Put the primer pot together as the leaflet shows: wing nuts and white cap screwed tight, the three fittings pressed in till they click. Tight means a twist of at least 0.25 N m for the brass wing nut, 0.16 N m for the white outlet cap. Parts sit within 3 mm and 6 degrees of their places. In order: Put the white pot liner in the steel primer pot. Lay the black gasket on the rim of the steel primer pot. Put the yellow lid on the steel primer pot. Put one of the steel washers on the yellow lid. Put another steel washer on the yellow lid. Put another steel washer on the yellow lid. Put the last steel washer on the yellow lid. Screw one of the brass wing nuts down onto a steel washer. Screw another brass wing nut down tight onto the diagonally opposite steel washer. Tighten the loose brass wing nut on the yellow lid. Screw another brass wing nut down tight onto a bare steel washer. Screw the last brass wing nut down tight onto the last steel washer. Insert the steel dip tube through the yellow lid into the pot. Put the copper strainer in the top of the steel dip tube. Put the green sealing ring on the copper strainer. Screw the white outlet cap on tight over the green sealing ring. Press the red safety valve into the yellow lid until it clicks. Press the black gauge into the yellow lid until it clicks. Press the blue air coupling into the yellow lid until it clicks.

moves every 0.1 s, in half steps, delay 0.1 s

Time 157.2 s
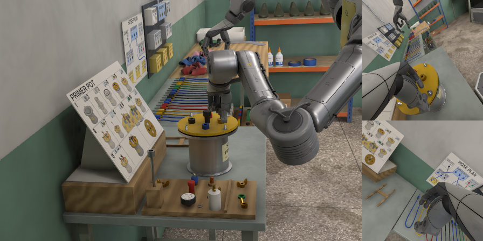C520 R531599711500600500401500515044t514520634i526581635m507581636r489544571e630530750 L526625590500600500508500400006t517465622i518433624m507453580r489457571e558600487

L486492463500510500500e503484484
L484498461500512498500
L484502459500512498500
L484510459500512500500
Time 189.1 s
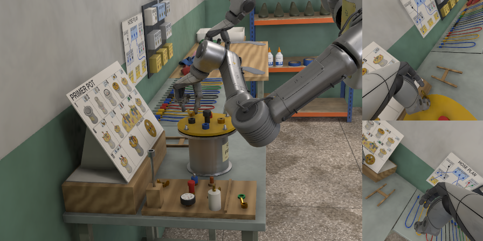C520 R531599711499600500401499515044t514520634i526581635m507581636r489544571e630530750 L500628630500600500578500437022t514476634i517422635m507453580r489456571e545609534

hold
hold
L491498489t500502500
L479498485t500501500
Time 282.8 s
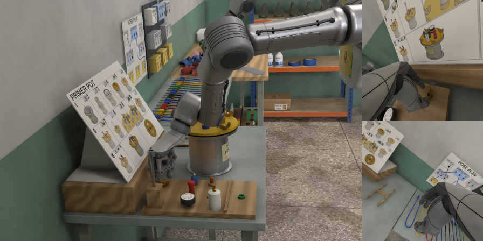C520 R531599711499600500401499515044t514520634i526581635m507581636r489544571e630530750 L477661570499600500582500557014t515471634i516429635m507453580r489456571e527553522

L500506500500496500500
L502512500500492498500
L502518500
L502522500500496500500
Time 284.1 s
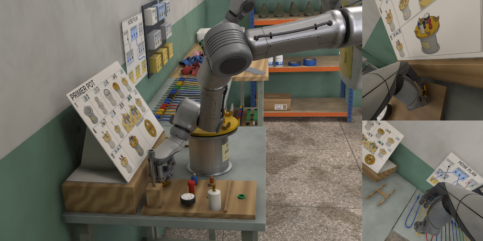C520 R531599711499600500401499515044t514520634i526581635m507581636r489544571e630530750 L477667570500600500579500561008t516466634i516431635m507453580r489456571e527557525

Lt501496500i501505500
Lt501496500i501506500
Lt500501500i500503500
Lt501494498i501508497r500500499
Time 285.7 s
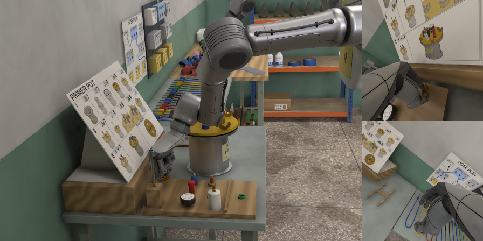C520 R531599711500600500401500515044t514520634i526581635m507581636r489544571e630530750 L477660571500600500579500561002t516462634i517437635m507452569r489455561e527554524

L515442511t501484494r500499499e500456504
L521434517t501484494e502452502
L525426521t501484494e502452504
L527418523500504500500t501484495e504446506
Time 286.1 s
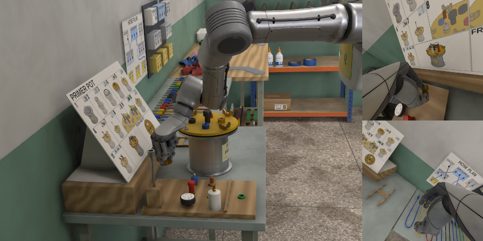C520 R531599711500600500401500515044t514520634i526581635m507581636r489544571e630531750 L481648574500600500579500561002t516462634i517437635m507451568r489454560e527544523

L527416527500506500500t501484495
L527422527498508498500t501484495
L523424527498508498500t501483494
L521438525500508498500t501483494
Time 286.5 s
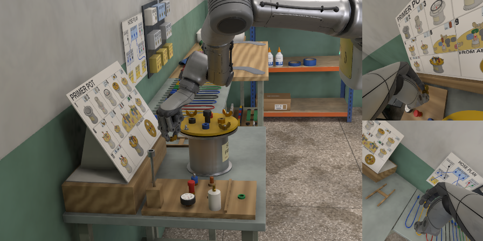C520 R531599711500600500401500515044t514520634i526581635m507581636r489544571e630530750 L486630580500600500582500557002t516462634i517437635m507451568r489454560e529532523

L521452523500508498500t501483494e505466512
L521462521500506500500t501483494
L521470523500504500500t501483494
L521478523t501483494
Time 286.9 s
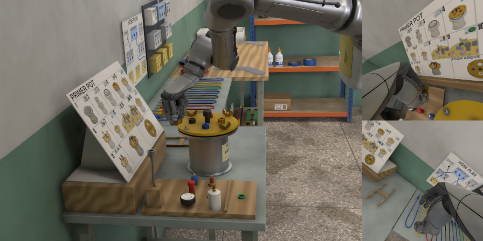C520 R531599711500600500401500515044t514520634i526581635m507581636r489544571e630530750 L490621586500600500585500553002t516462634i517437635m507451568r489454560e530524524

L521484523500502500500t501483494
L523492525500502500500t501483494
L525498523t501483494
L521504521500502498500t501483494
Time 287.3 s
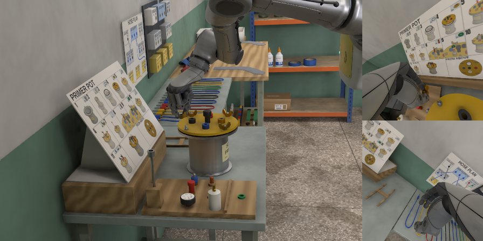C520 R531599711500600500401500515044t514520634i526581635m507581636r489544571e630530750 L495618592500600500585500552002t516462634i517437635m507451568r489454560e530523529

L517510517t501483494
L512516509t501483494
L508518504t501483494e495512514
L504512500t501483494e497506510
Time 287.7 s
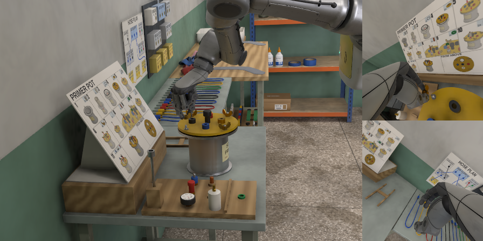C520 R531599711500600500401500515044t514520634i526581635m507581636r489544571e630530750 L497621595501600500586500551002t516462634i517437635m507451568r489454560e529524531

Lt501483494
Lt501483494
Lt501483494
Lt501483494
L500502498t501483494
L500504500500500502500t501483494
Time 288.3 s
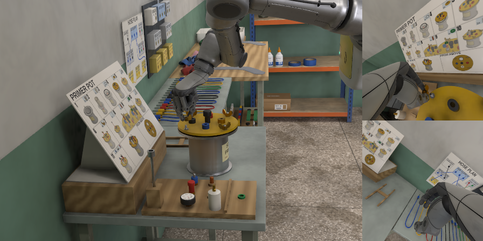C520 R531599711499600500401499515044t514520634i526581635m507581636r489544571e630530750 L497622595501600500586500551002t516462634i517437635m507451568r489454560e529525532

L500508502t501483494
L500508502t501483494
L500508500502500500500t501483494
L500508498t501483494
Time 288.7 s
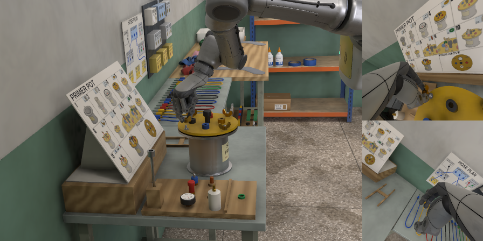C520 R531599711500600500401500515044t514520634i526581635m507581636r489544571e630530750 L497624596500600500586500551002t516462634i517437635m507451568r489454560e528526534

L502508498t501483494
L502508498t501483494i503515495
L502508498t501483494
L502508498t501483494
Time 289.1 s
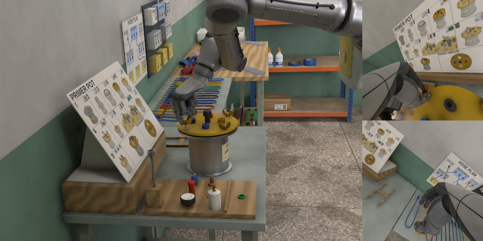C520 R531599711500600500401500515044t514520634i526581635m507581636r489544571e630530750 L497626596500600500586500551002t516462634i517437635m507451568r489454560e528528534

L502508496t501484494
L502508496t501484494
L502508496t501484494
L502506498t501484495
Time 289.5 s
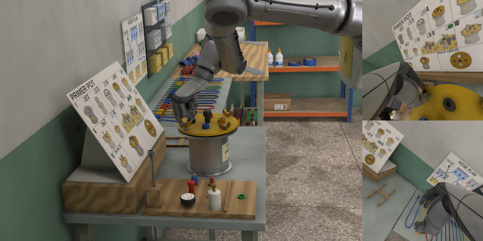C520 R531599711499600500401500515044t514520634i526581635m507581636r489544571e630530750 L497628596500600500586500551002t517462634i518436635m507451568r489454560e528529534

Lt501484495
L500500498t501484494
Lt501484494
Lt501484494
Lt501487496i501512496
L500498496t500496499i500504499
L496498496t500501500i500499500
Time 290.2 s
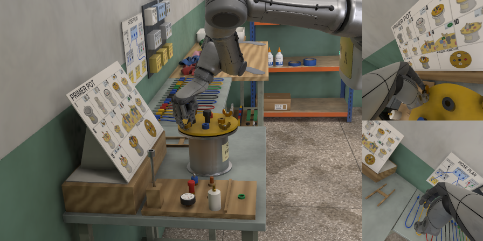C520 R531599711499600500401499515044t514520634i526581635m507581636r489544571e630531750 L497629596500600500586500551002t516462634i518436635m507451568r489454560e528530534

L496496496
L496494496i500498500
L494494496t500499499i500498500
L494494496t500500499i500496500
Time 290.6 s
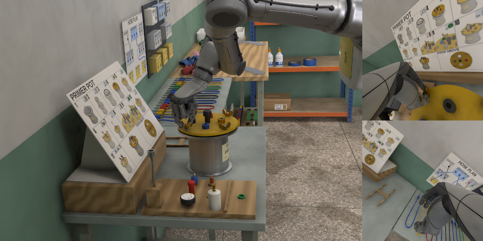C520 R531599711500600500401500515044t514520634i526581635m507581636r489544571e630531750 L496628596500600500586500551008t516467634i518435635m507451568r489454560e528530534

L496494494t499503499i499493500m500501503r500501503
L496494492t499506499i499490500m500501504r500502506
L499496484t499508499i499491500m500502508r500502508
L499498474t499507499i499494500m500501508r500502507e503494488
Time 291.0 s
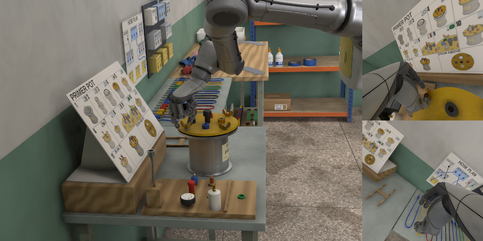C520 R531599711499600500401500515044t514520634i526581635m507581636r489544571e630530750 L495627595500600500586500551018t515473634i517426635m507452571r489455564e528529533

L496498470t499504500r500501505
L490498471t500500501m500500504
L487500473t501496501
L483500479
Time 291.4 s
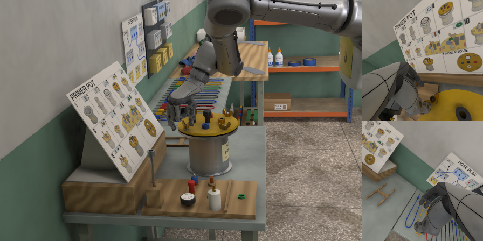C520 R531599711499600500401499515044t514520634i526581635m507581636r489544571e630530750 L493627590500600501586500551028t513482634i517422635m507453579r489457571e529528529

L480500491t501493500
L480500501t501492499
L481498509t502492499
L485498515t502492499
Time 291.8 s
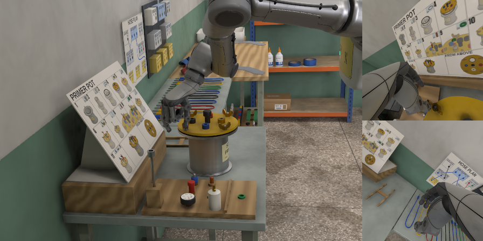C520 R531599711499600500401499515044t514520634i526581635m507581636r489544571e630530750 L489627589500600500586500551026t514480635i517422635m507453580r489457571e529529527

L491498522t502492499
L497498528
L504498530
L510498529e496504532
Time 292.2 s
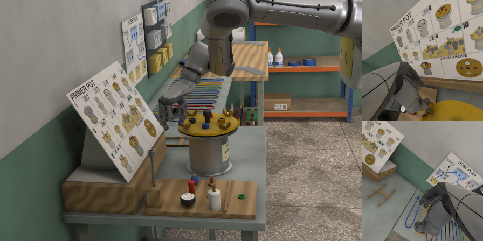C520 R531599711499600500401499515044t514520634i526581635m507581636r489544571e630530750 L487627593500600500586500551018t515472633i517422635m507453580r489457571e528530531

L517500523t500502501e498498528
L523500513t499505501e499500518
L526500503t499507501
L526500495t499509501
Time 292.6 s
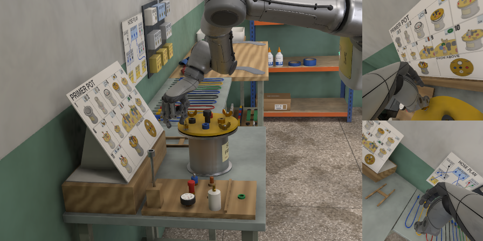C520 R531599711500600500401500515044t514520634i526581635m507581636r489544571e630531750 L490627597500600500586500551014t516468633i517422635m507453580r489457571e528529535

L525500487t498510501
L521500481t498511501
L515502473t498511501
L512502469t498511502
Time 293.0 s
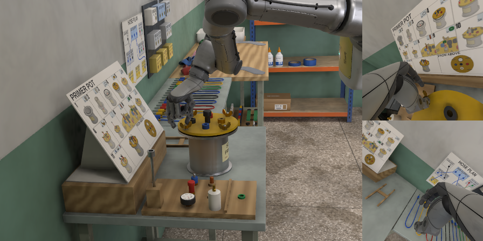C520 R531599711500600500401500515044t514520634i526581635m507581636r489544571e630530750 L493627595499600501586500551018t515472633i517422635m507453580r489457571e528529534

L504502466t498510502
L494500468
L487500473t500499500
L483500481t501496499
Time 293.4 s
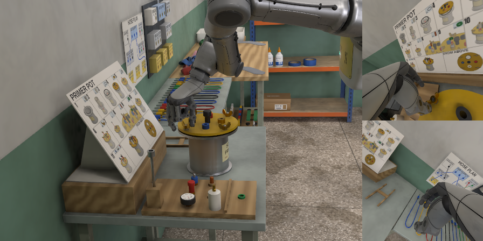C520 R531599711499600500401499515044t514520634i526581635m507581636r489544571e630531750 L493627589500600501586500551031t513485635i517422635m507453580r489457571e529529528

L480500493t501494499
L482498501t502492499e497502514
L483498509t502491499e497500520
L485498515t502490499
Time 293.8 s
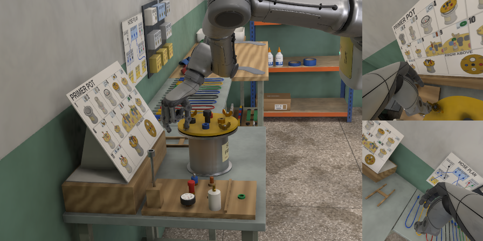C520 R531599711499600500401499515044t514520634i526581635m507581636r489544571e630530750 L489628589500600500586500551029t513483634i517422635m507453580r489457571e529529527

L491498524t502490499
L496498532
L502498530t501494500
L508498528
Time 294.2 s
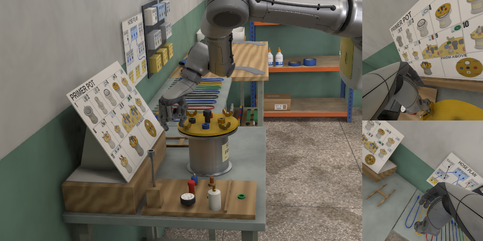C520 R531599711499600500401499515044t514520634i526581635m507581636r489544571e630530750 L487628593500600500586500551019t515473633i517422635m507453580r489457571e528530532

L517498523t500501500
L523500515t499505501
L526500505t499507501
L526500495t499509501
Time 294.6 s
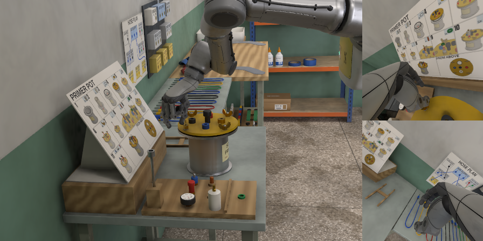C520 R531599711500600500401500515044t514520634i526581635m507581636r489544571e630530750 L490628598500600500586500551014t516468633i517422635m507453580r489457571e527530535

L525500487t498510501
L521500481t498511501
L515500485t498510501
Lt498510501
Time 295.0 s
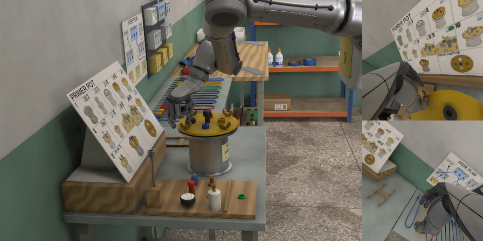C520 R531599711500600500401500515044t514520634i526581635m507581636r489544571e630530750 L493627596499600501586500551020t515474634i517422635m507453580r489457571e528530533

hold
hold
Lt500501500
L504500494
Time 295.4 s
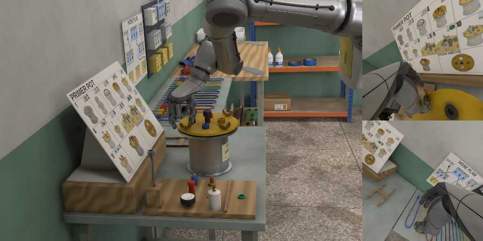C520 R531599711500600500401500515044t514520634i526581635m507581636r489544571e630530750 L494628595500600501586500551027t513481634i517422635m507453580r489457571e528530533

L505500484t500499500e502494500
L505500474t500498500e503494488
L500498470
L494500468t501497500
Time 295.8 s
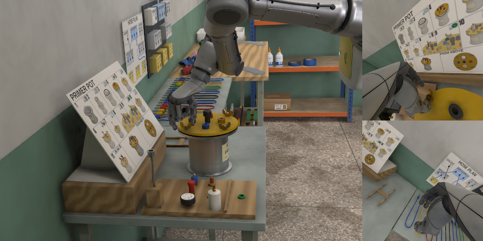C520 R531599711499600500401499515044t514520634i526581635m507581636r489544571e630531750 L494628593500600501586500551027t513481634i517422635m507453580r489457571e528528531

L488500471t501496500
L483500479t501494500
L480498491t501493500
L480498499t501492499
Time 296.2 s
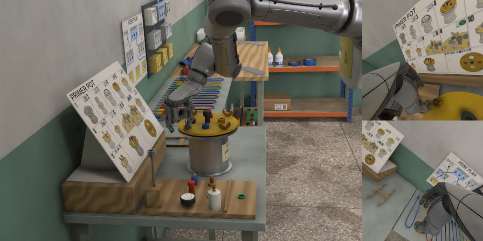C520 R531599711499600500401499515044t514520634i526581635m507581636r489544571e630531750 L491628588500600500586500551027t513481635i517422635m507453580r489457571e529529527

L481498509
L485498515t502492499
L491498522
L497498526t501494499
